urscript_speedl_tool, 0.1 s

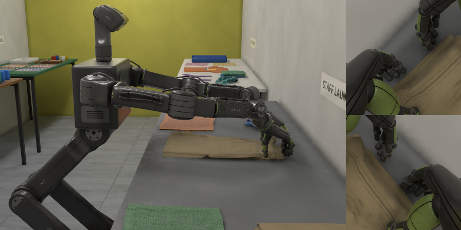R 386 516 1488, 2 99 16, 95 -6 29, 62, tips 15 8 125, 21 86 126, 4 86 126, -13 86 121, -28 88 109. L 404 514 1601, 0 99 -14, -89 6 45, 63, tips 15 -8 124, 21 -85 125, 4 -86 125, -12 -86 121, -28 -88 109. Base. Camera 539, 0 24 97, 100 1 0

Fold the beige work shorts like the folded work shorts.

speedl(in_tool([-0.003, -0.001, 0.020, 0.00, 0.00, 0.00]), a=5) # right
rq_move(89) # right
set_thumb([0.000, 0.000, 0.000]) # right
set_index([0.000, 0.000, 0.000]) # right
set_middle([0.000, 0.000, 0.000]) # right
set_ring([0.000, 0.000, 0.000]) # right
set_little([0.000, 0.000, 0.000]) # right
speedl(in_tool([-0.002, 0.002, 0.020, 0.00, 0.00, 0.00]), a=5) # left
rq_move(89) # left
set_thumb([0.000, 0.000, 0.000]) # left
set_index([0.000, 0.000, 0.000]) # left
set_middle([0.000, 0.000, 0.000]) # left
set_ring([0.000, 0.000, 0.000]) # left
set_little([0.000, 0.000, 0.000]) # left
set_base([0.000, 0.000, 0.00])
